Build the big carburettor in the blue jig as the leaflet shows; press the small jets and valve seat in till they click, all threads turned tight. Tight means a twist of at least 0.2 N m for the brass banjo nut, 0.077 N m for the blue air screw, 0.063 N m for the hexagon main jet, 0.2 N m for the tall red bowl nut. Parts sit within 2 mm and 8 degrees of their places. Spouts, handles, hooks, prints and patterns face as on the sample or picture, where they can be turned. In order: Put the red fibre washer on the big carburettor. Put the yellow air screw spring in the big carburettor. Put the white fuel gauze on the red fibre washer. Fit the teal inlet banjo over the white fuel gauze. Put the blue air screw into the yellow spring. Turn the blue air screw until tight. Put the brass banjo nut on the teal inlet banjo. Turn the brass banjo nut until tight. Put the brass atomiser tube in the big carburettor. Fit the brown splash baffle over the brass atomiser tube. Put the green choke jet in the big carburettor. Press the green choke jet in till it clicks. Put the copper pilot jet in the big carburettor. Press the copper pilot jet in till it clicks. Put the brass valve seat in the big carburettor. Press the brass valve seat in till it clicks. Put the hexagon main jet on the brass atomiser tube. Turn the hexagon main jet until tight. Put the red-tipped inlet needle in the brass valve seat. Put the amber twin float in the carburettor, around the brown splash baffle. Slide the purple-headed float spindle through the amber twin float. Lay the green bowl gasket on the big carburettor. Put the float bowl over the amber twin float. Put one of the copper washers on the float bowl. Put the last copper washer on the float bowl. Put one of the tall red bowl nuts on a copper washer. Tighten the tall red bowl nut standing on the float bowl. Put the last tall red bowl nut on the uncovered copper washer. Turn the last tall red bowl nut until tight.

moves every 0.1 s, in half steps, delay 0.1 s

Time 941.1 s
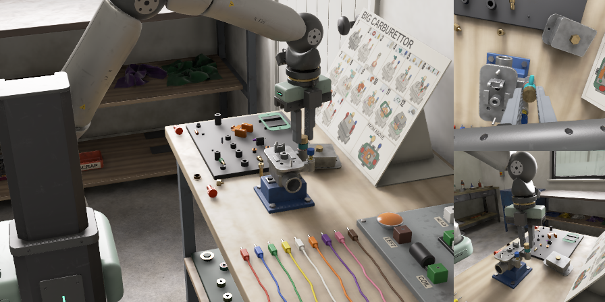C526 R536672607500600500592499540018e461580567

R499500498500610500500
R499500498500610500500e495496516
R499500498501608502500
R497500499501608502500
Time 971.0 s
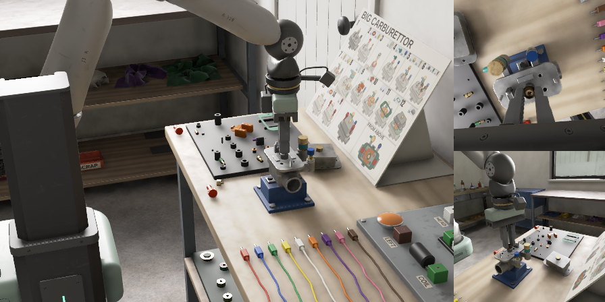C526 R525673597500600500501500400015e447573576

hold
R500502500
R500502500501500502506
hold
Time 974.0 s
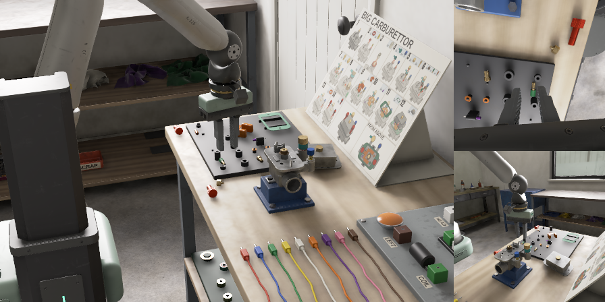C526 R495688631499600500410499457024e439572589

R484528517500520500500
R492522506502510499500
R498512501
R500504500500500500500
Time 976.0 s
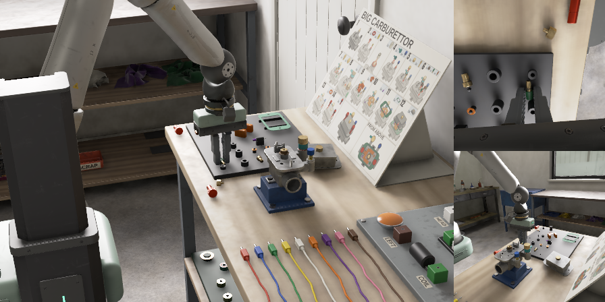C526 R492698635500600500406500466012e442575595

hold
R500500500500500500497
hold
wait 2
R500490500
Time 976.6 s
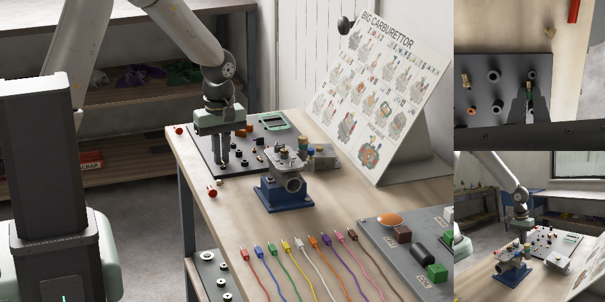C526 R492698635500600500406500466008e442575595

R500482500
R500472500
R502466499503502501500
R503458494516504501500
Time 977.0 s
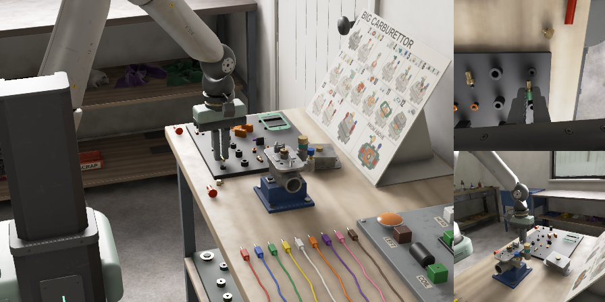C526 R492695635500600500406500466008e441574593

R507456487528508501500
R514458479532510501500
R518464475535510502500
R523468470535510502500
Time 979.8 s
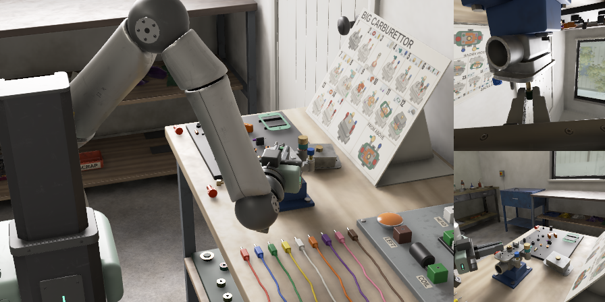C526 R524670591525499597403500525008e471589548

hold
R499506498
R499510498
R500510500
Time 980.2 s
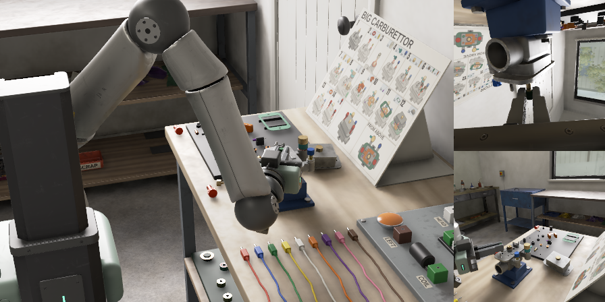C526 R524671591525500597403500525008e471589548

R500506500
R500506500
R500506500
R500504500e501502493
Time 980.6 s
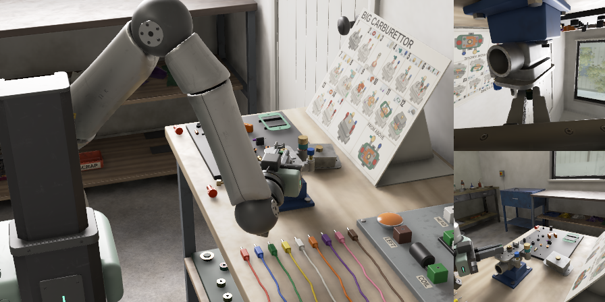C526 R524672591525500597403500525008e472591548

R500504500
R500504500
R500506500
hold
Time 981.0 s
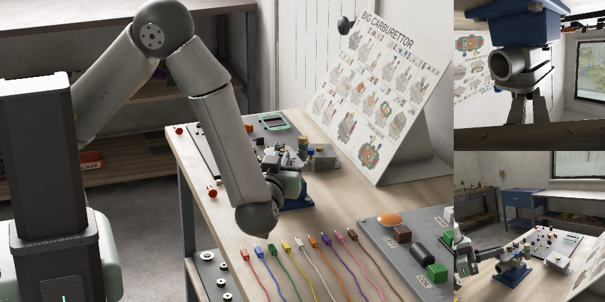C526 R524673591525500597403500525008e473591547

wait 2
R500502500
R500504500
R500506500
hold
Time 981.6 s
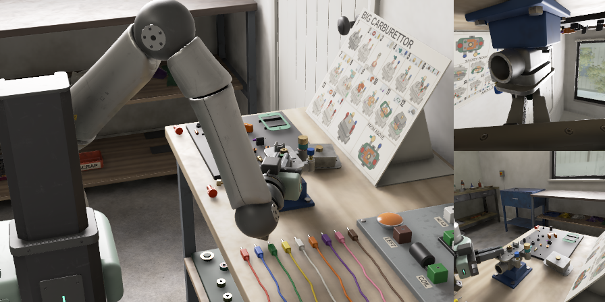C526 R524674591525500597403500525008e473592547

R500502500
R500500500500500500507
hold
R500498500
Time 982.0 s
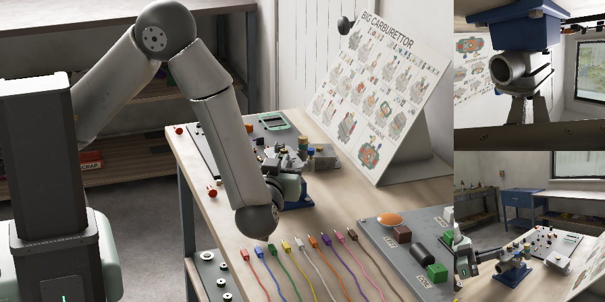C526 R524674591525500597403500525011e474592547

hold
hold
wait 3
R500494500
R500486500
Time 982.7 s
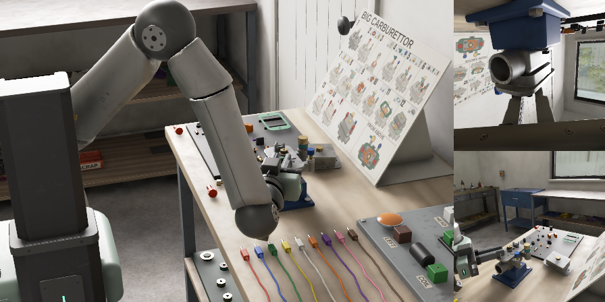C526 R524674591525500597403500525015e473592547

R500480500
R500478500496500502500
R500486500484500504500
R500494500472500506500
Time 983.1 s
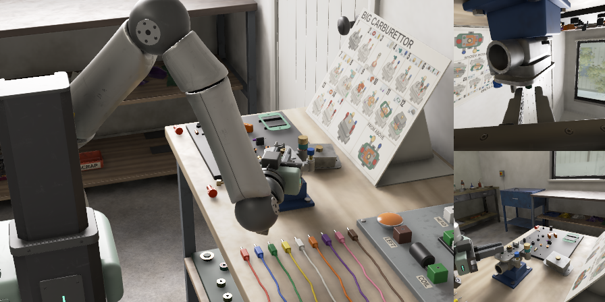C526 R524670591525501597403500525015e470589548

R499498498466500509500
R499500498464500510500
R499500498464500510500
R499500498466500509500
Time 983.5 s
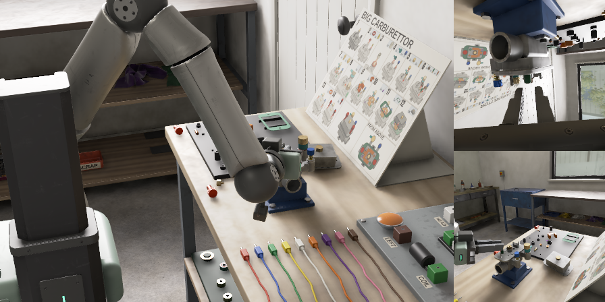C526 R524670591524525594403500525015e461581554

R501502497466500509500
R499502498464500510500
R499502498464500510500
R499502498464500508500
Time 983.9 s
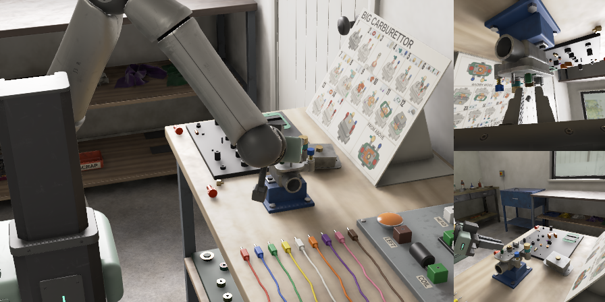C526 R524670590522550584403500525015e451575560

R502504499465500507500
R500502500466500509500
R500502500464500510500
R500502500464500510484
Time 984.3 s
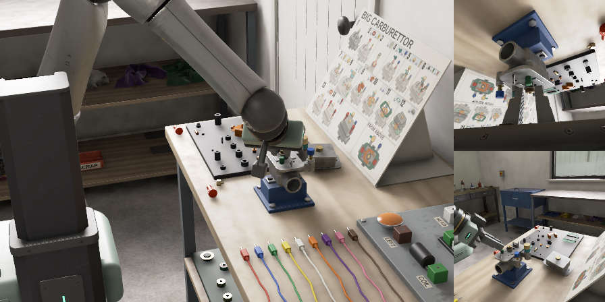C526 R523670590517572568403500525015e444571565

R500504500464500510500
R500502500466500509500
R498502501466500509500
R500504500464500510500
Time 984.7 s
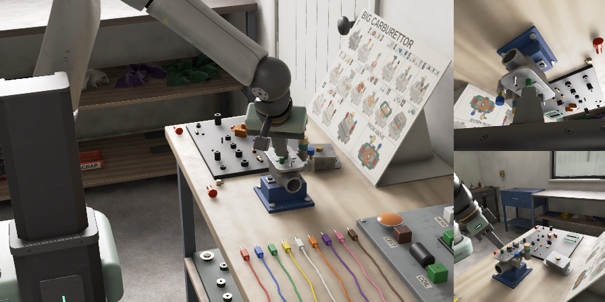C526 R523671590512588546403500525000e441570570

R500504500464500510500
R500502500466500509500
R500502500465500507500
R500504500465500507500
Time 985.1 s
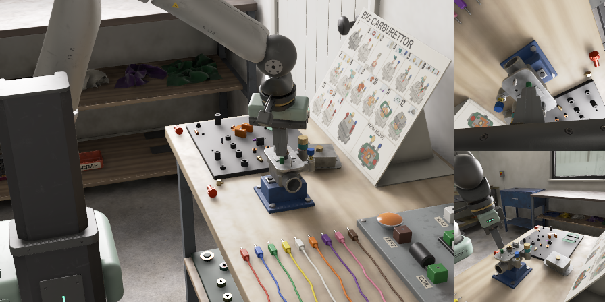C526 R523671590504598518403500525000e442571576

R500504500472500508500e514508518
R502506499482500505500
R499508498492500502500
R498508501
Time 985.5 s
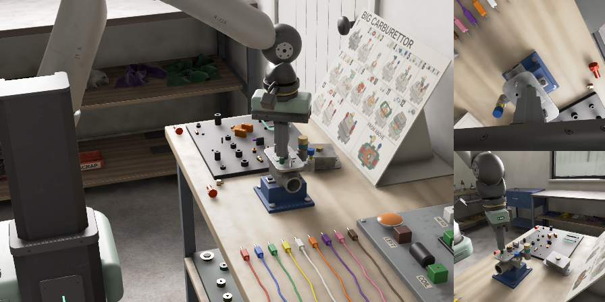C526 R524672590500600501403500525000e444572579

R500508500
R500508500
R500510500
R500512500
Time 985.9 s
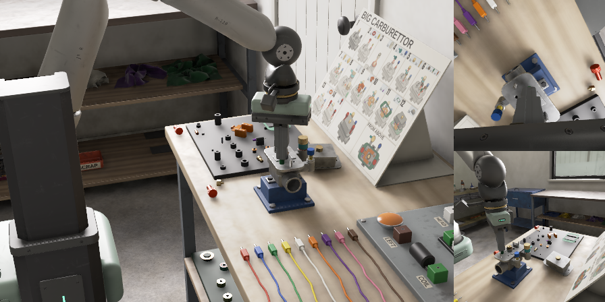C526 R524674590500600500403500525000e444572580

R500516500
R500520500
R500524500
R500528500
R500530500
R500532500
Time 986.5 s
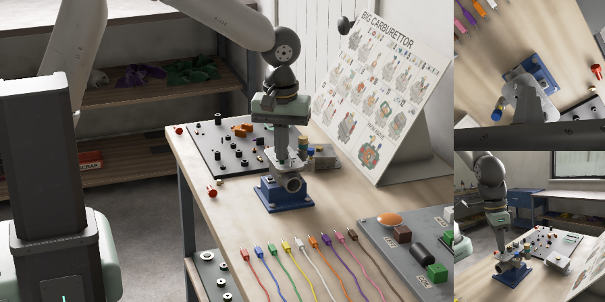C526 R524674590501600501403501525000e444572580

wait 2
R500524500
R500516500
R500502500
R497486504
R486466525504494500500
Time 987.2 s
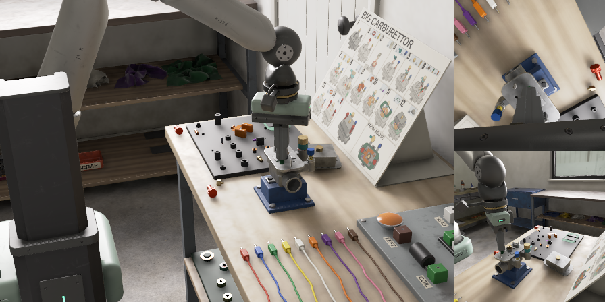C526 R524674590500600500403500525000e444573580

R471458552512488501500
R457480577516486501500
R451508592516484501522
R447524596516484501500
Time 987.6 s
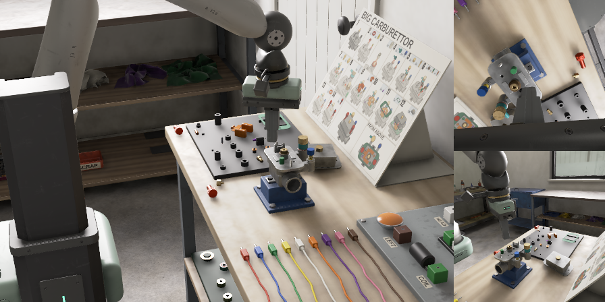C526 R518668600500600508402498518000e438570579

R445526597516484501500
R445526597516484501500
R447528596518484500500
R447528596518484500500
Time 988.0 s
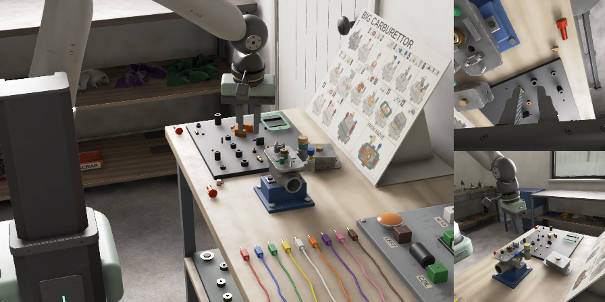C526 R506673622498598519400497505022e435570581

R447528596516484501500e509504513
R447528596516484501500
R446526594519484501500
R445526597519484501500
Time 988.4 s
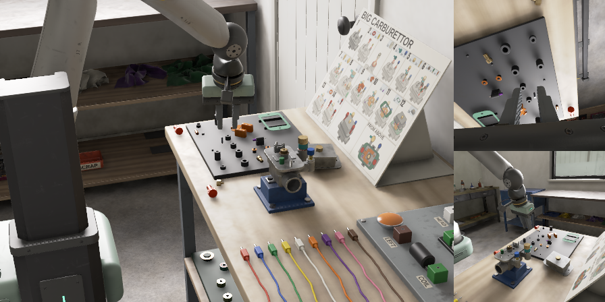C526 R494679643495595531400497493022e436570584

R449528595516484501500
R449528592516484501500
R452528589516486501500
R461526571513488500500
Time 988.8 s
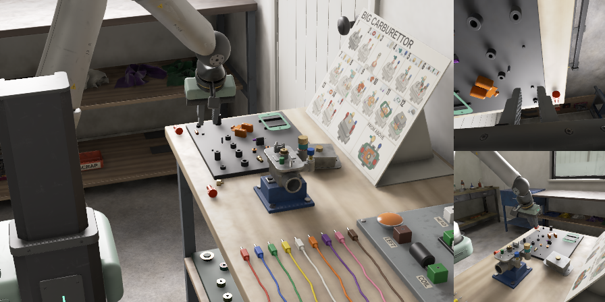C526 R482685664490590541402498480022e440573591

R473526551511492499500
R485524528507494501500
R495522512e525512505
R499514503
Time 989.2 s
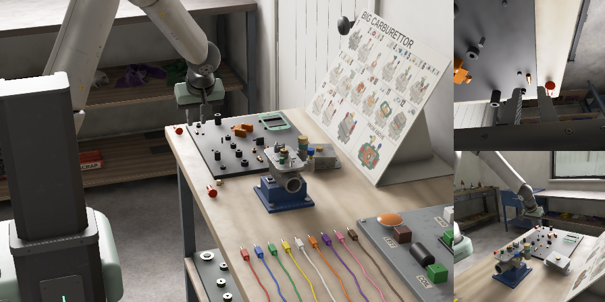C526 R476691676487587547404500473022e445577596

R500504500502500499500
hold
hold
R500512500
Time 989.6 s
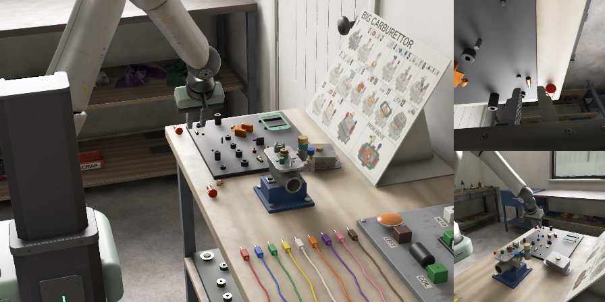C526 R476693676487587548404500473022e447578596

R500522500
R500520500500498500500
R500512500
hold
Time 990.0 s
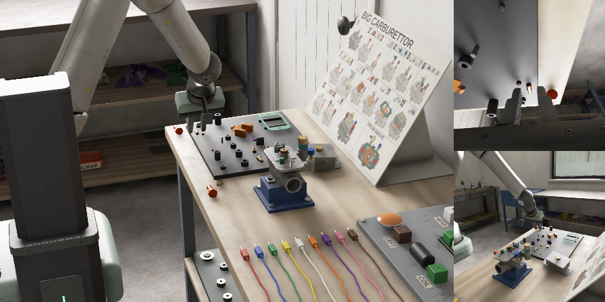C526 R476696677486587548404500472022e449579597

hold
R499500498500500500496
hold
R500500500500500500496
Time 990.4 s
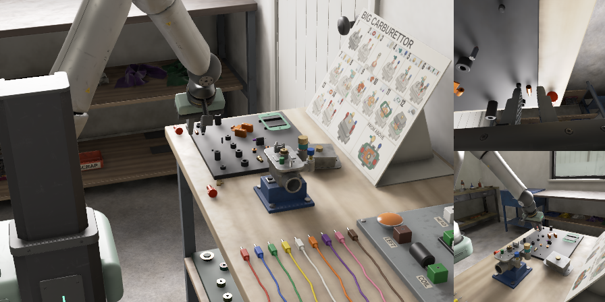C526 R476697676486587548404500472018e450579597

hold
R500500500500500500496
hold
R500502500500500500497
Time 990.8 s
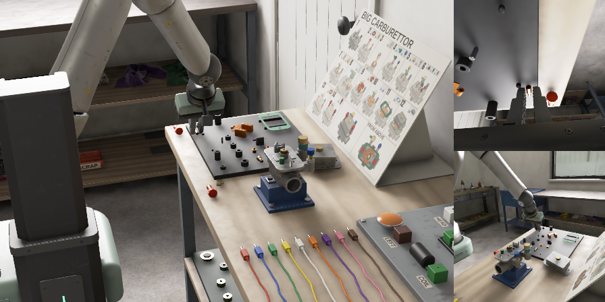C526 R476697676486587548404500472010e450579597

hold
hold
hold
R502490499500498500497
R503478496499494498500
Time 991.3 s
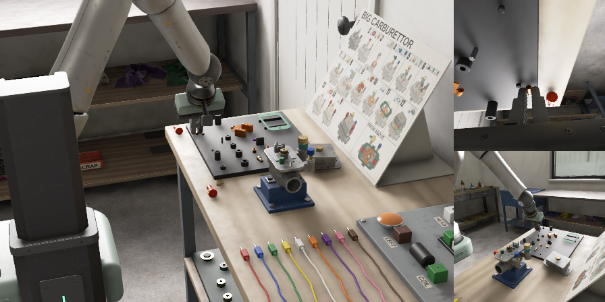C526 R476697676486587548404500472007e450579597

R506474490497482495500
R513476482497470490500
R516480475497464490500
R518482470497464490500
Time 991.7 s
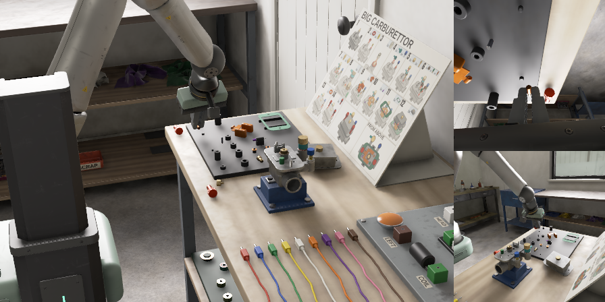C526 R477692674484588545409503460006e448578596

R519486472496464488500
R519486472496464488500
R519486472497464490500
R520486469497464490500
